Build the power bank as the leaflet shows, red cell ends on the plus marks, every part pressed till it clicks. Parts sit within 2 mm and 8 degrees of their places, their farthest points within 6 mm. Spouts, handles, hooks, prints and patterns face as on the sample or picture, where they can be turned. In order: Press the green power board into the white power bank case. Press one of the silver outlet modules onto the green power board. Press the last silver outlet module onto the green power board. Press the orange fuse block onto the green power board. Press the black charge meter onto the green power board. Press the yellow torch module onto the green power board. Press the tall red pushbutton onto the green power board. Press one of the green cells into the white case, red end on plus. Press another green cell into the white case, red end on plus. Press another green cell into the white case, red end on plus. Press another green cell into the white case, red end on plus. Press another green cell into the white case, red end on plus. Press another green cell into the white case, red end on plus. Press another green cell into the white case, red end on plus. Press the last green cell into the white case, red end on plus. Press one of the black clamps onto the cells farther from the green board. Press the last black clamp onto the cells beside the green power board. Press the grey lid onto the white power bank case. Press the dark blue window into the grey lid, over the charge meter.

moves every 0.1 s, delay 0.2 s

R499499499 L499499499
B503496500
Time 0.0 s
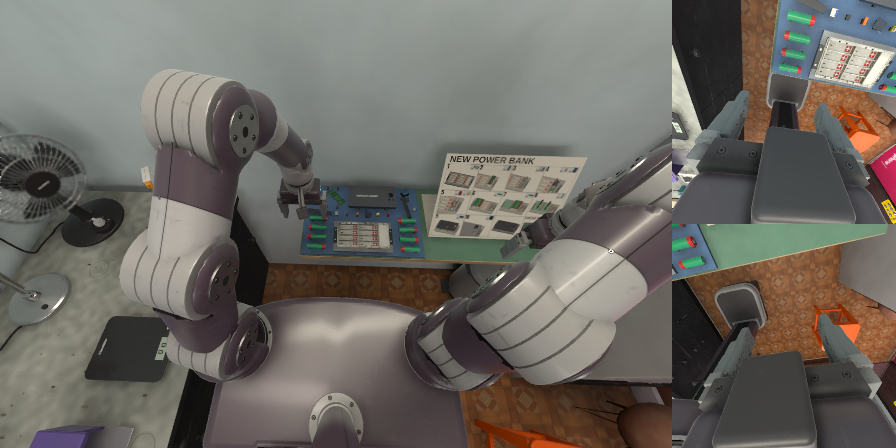C560 R620653319501600500600499498094e578550287 L479657351500600501600500498094e466546308

B511485499
B520472497
B525464496
B525464496
B521471497
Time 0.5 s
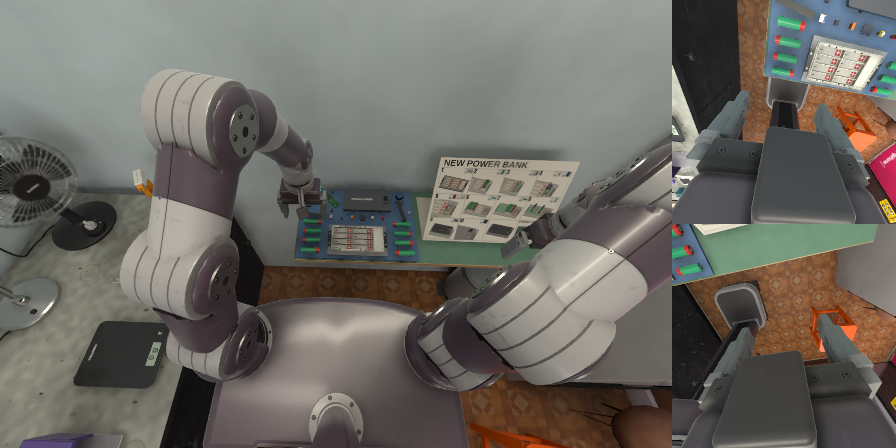C559 R621652320501600501600499498094e579550287 L480656352501600501600499498094e467546308

B512484499
hold
hold
hold
hold
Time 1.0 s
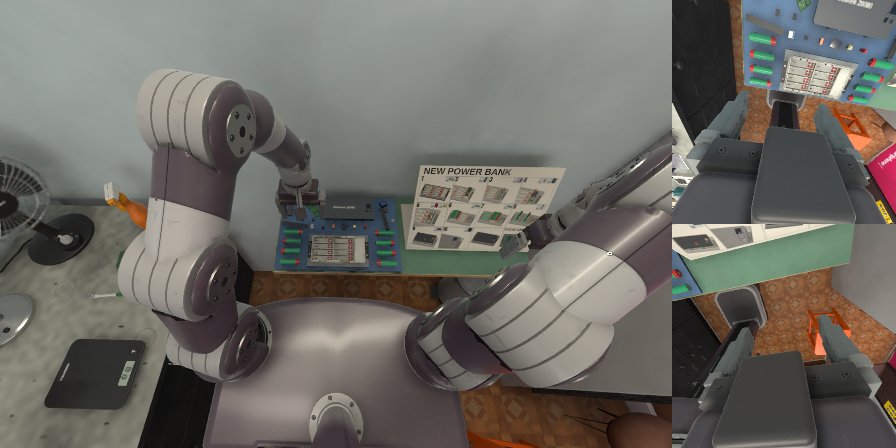C560 R618653318500600500600500498094e575549285 L477657350500600501600500498094e464545306

hold
hold
hold
hold
L497499498500500500460
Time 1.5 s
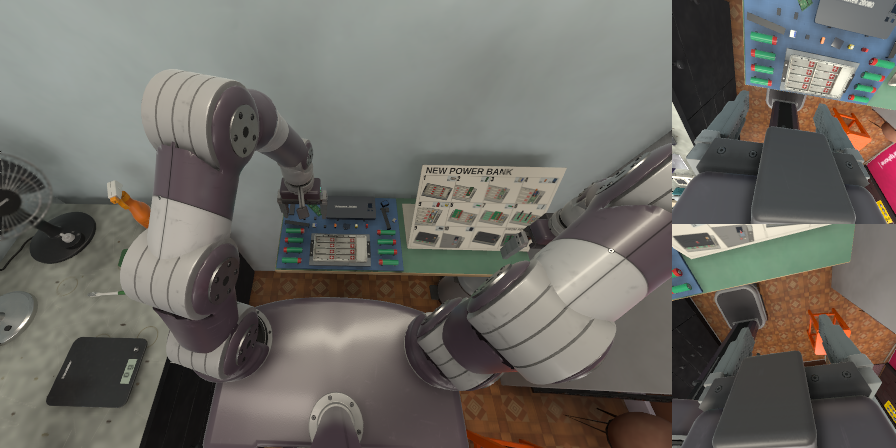C560 R619653319500600500600500498094e577550286 L478657351500600500600500498094e465546307

R495499499 L499502502500498500460
R491501501 L500506508500496500460
R478505502 L501515520500490500477
R463510501 L501522532500483500500
R450519501 L500528544501477499500
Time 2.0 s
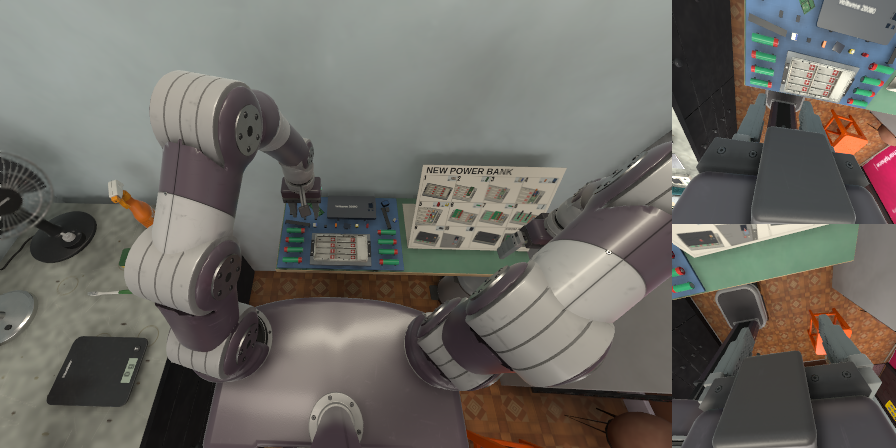C560 R617653320501600500600499498094e577550287 L479659354500600500600500503036e466547310

R442527502 L499530552501472499500
R440531501e485505512 L500531554501471500500
R440532500e486507517 L502531552501472500500
R442532500 L502531542502477500500
R446532500 L501531530502484500500
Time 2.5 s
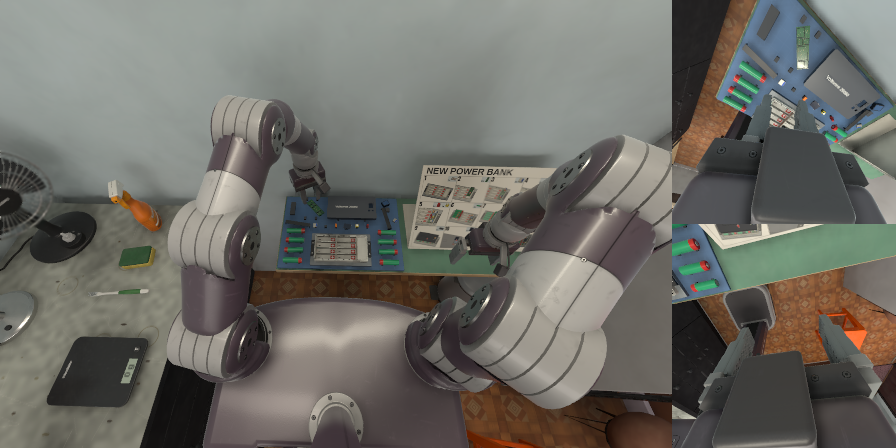C560 R586669321501600500600499498094e566551291 L480677382500600499585500552035e469572333

R458530500 L500530516502491500500
R471527500501499501500 L499530506502496500500
R484519499 L500530501
R494510499 L500530500
R499504499 L500529499
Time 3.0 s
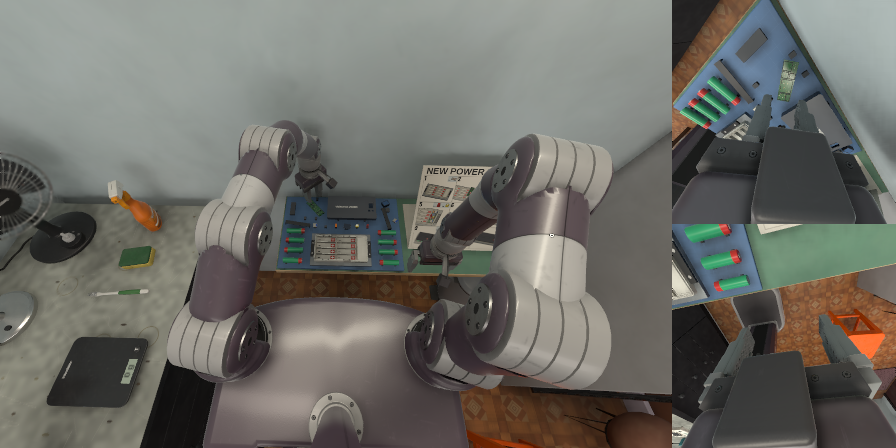C560 R567683321501600500600499499094e560559300 L480692391500600500576500565035e470587339

L500525499
L500517499
L500508499
L499502499
L499500499
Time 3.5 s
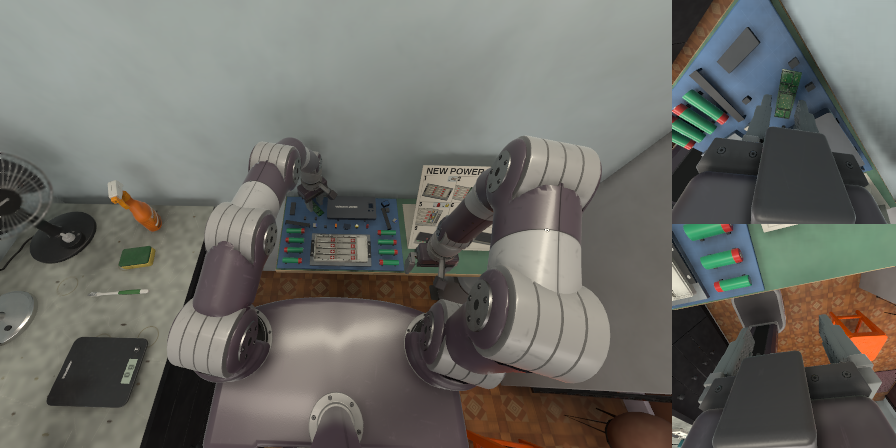C560 R566685321500600501600500499094e560561302 L480705391500600501576499565035e470599341

hold
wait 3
R499499499 L500498498
hold
hold
hold
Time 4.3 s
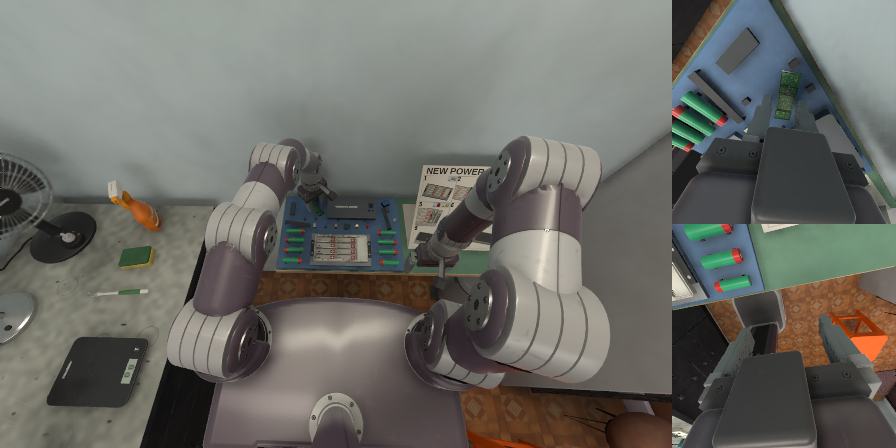C560 R566685321500600501600500499094e560561302 L480705391500600501576499565035e470600341

L500501500
L501504500500500499500
L501507500
L501508500
L501506500
L500505499
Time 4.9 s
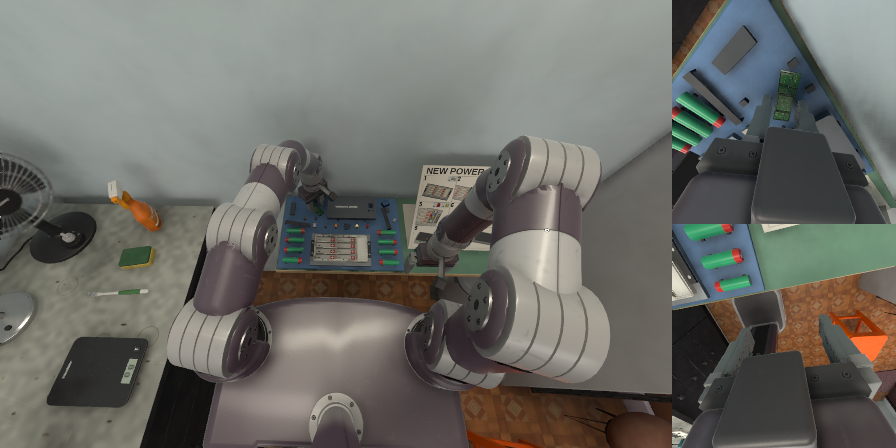C560 R566685321500600501600500499094e560561302 L480707391501600501576499565035e470602342

hold
L499500499500500500489
hold
hold
hold
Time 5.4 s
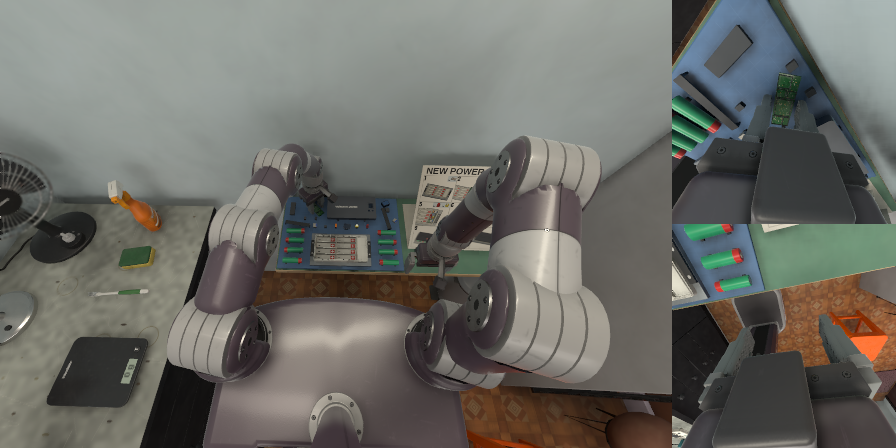C560 R566685321500600501600500499094e560561302 L480710392501600501576499565033e470604342

L500499499500500500490
L500496499
L500490498500502500500
L503481495500509500500
L507475491500519500500
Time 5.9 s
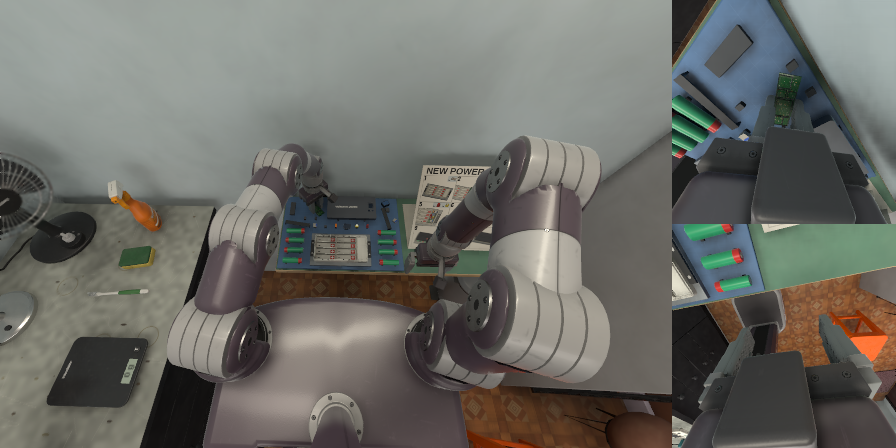C560 R566685321500600501600500499094e560561302 L481709391501600501576499565026e470604342

L512478487500533500500
L516485482500544500500
L518492480500549500500
L518497479499551500500
L519499479499552500500
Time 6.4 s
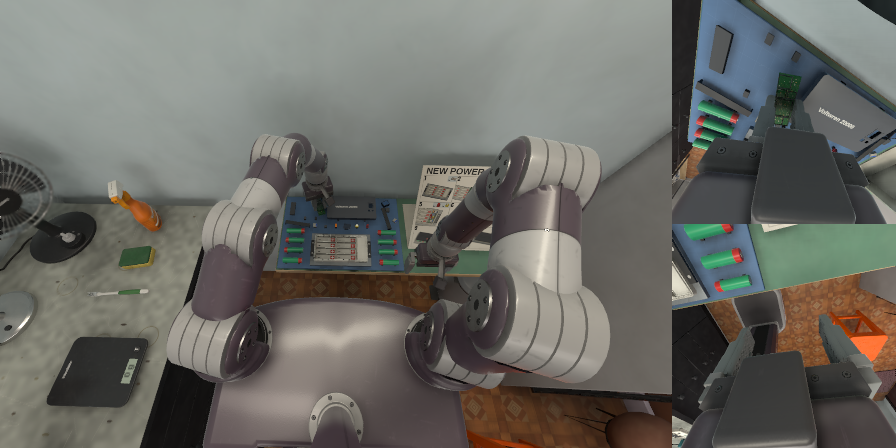C560 R566685321500600501600500499094e560561302 L486700386501600501597499523026e473592339

L519499479500552500500
L518499478500553499500
L518499479500553499500
L519499479500552500500
L519499479500552500500
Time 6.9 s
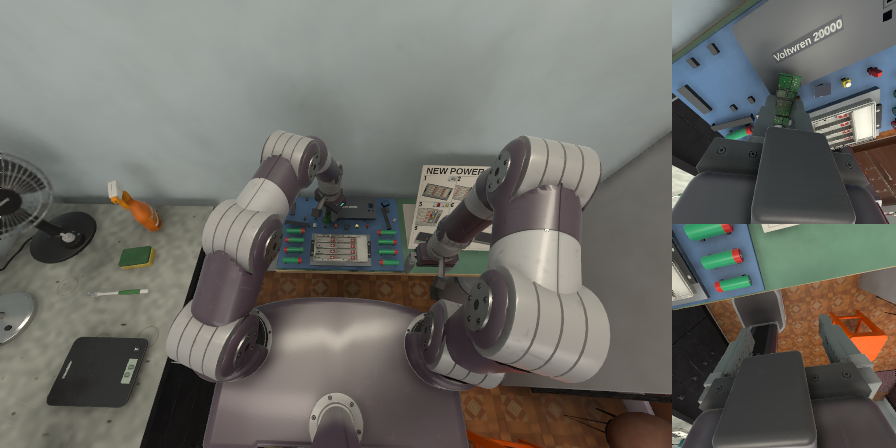C560 R566685321500600501600500499094e560561302 L496699375501600501573500432026e481587334

L518499479500552500500
L518499479500553500500
L519499479500553499500
L518499479500552499500
L518499479500552500500
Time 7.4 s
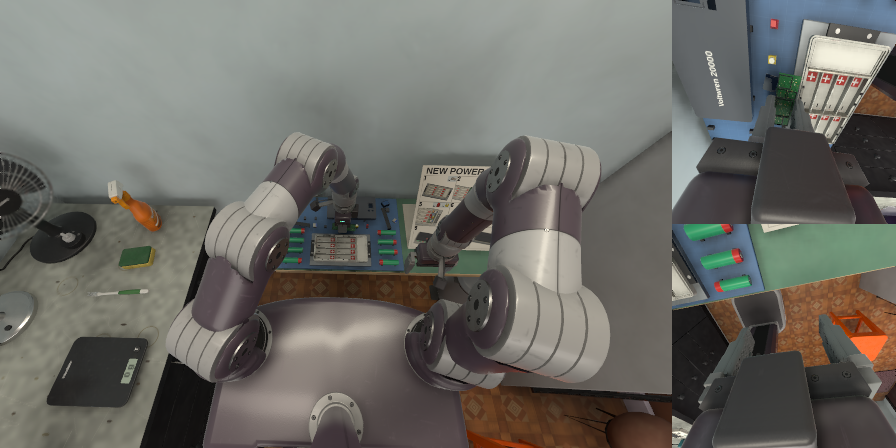C560 R566685322500600501600500499094e560561302 L507699364500600501483501402026e488584329

L518499479500552500500
L518500479500551499500
L517500481500547499500
L513500485500537500500
L508502489500526500500
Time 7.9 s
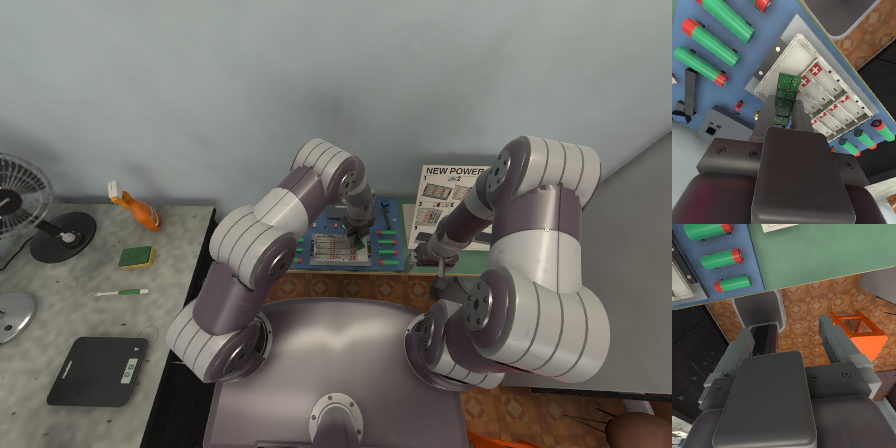C560 R566685322500600501600500499094e560561302 L518699353501600501408501460026e496583323

L504502494500514499500
L501501498
hold
L498500499500500500500
hold
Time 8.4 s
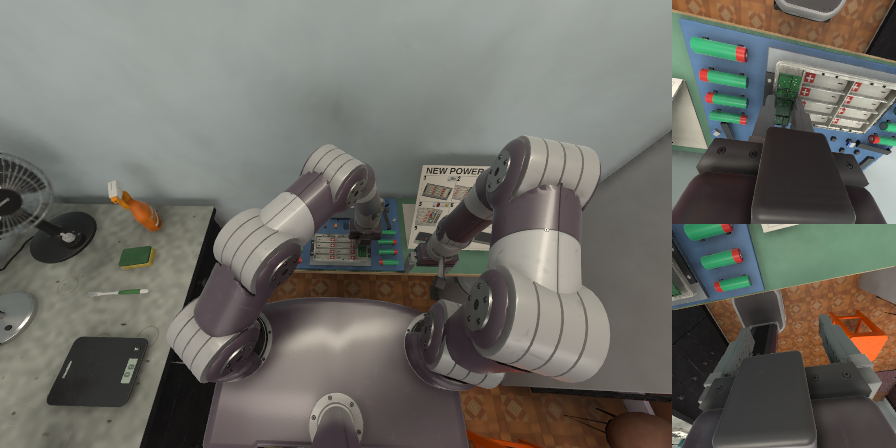C560 R566685322500600501600500499094e560561302 L522700349501600500400501501026e499583321

L499499499
hold
L499500499
L499501499
L499502499
L499503498
L499504498
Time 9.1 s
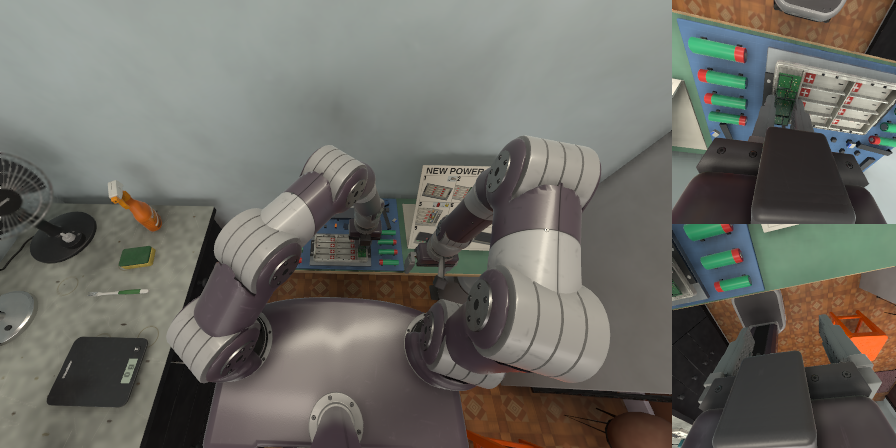C560 R566685322500600501600500499094e560561302 L522701349501600500400501501026e499584321

L499504499
hold
L500501499500500500510
L500500499500500500506
hold
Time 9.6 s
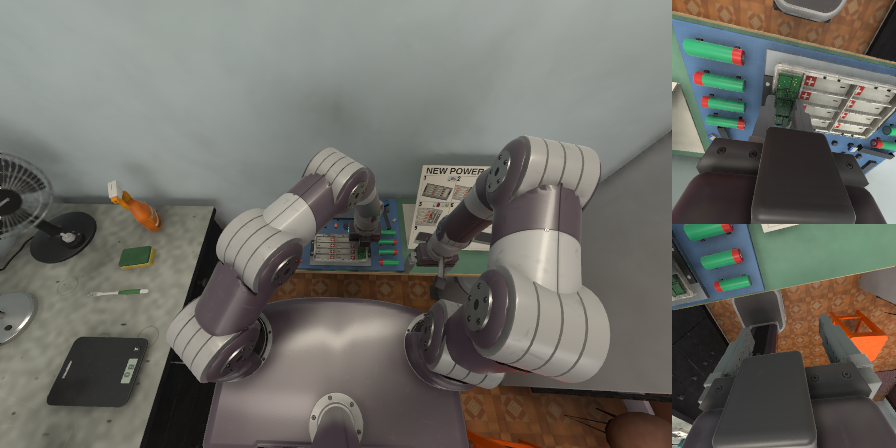C560 R566685322500600501600500499094e560561302 L522703349501600500400501501031e500585321

hold
L498498499
L498497498
L499498496
hold
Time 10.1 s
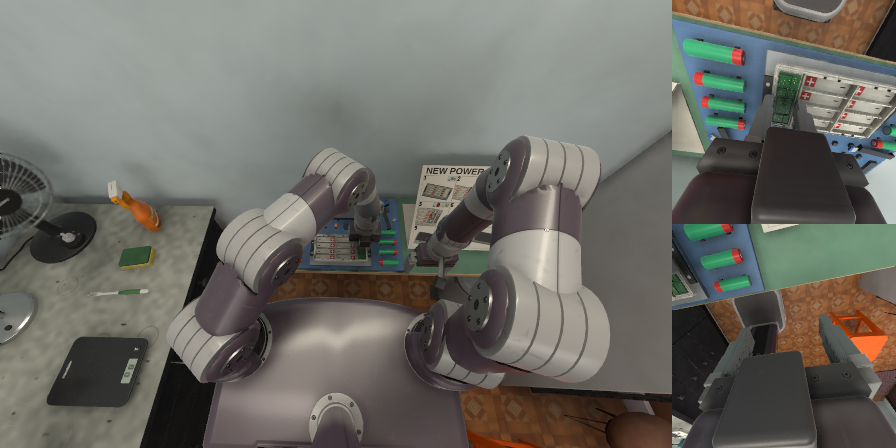C560 R566685322500600501600500499094e560561302 L522703349501600500400501501032e500585321

hold
hold
L499499499500500500468
hold
hold
hold
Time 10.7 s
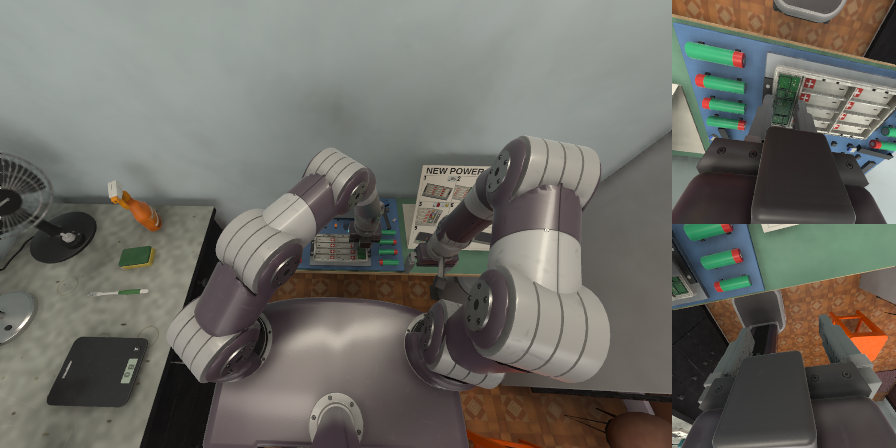C560 R566685322500600501600500499094e560561302 L522703348501600500400501501020e500585321

L499500499
L499501499
L499503499
L499505500
L499506500
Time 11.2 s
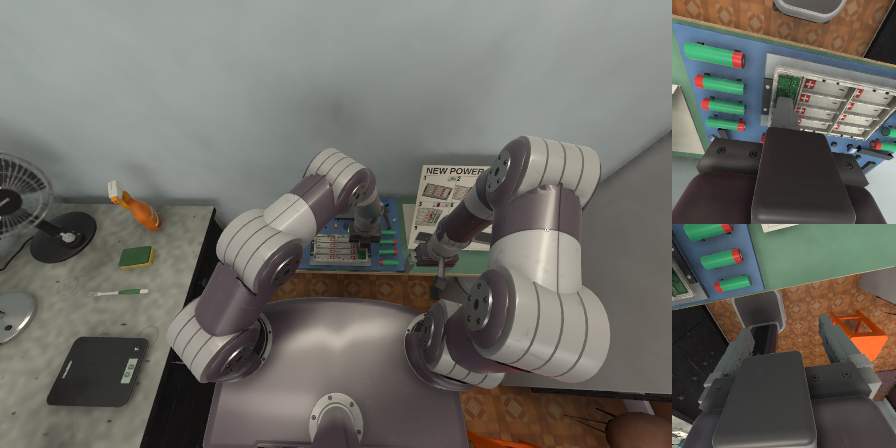C560 R566685322500600501600500499094e560561302 L522703348501600500400501501000e500585321

R499499499 L499509499
L499510499
L499510499
hold
hold
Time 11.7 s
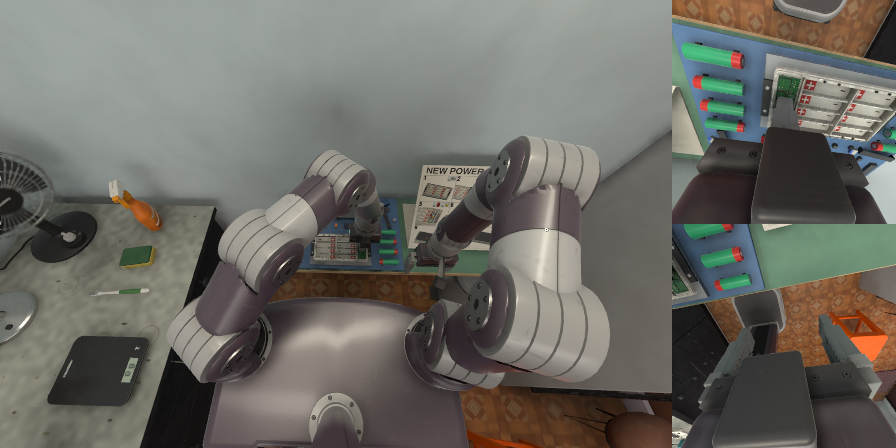C560 R566685322500600501600500499094e560561303 L523704349501600500400501501000e501587322

L499504499
L499499499
L499497499
L499495499
L498492499
L497491500501499500522
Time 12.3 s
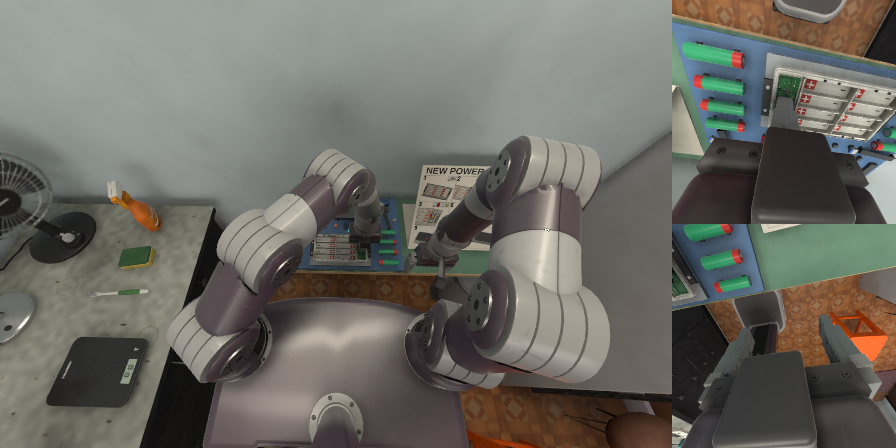C560 R566685322500600501600500499094e560561302 L522703348501600500400501501000e500586321

L491494504500492500500
L484497508500483500500
L473499515500471500500
L462499521500460500500
L456499524500453500500
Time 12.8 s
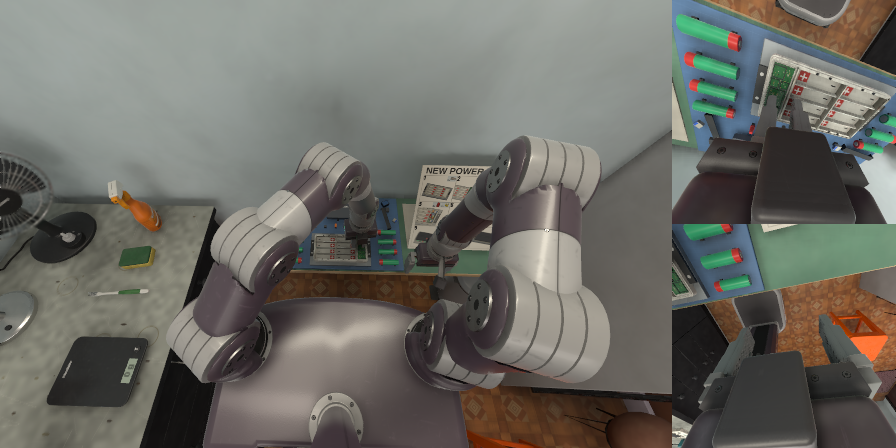C560 R566685322500600501600500499094e560561302 L517701351501600500401501483022e497583322

L454499525500450500500
L453500526500449501500
L454500526500450501500
L459500523500457501500
L466500518500465501500
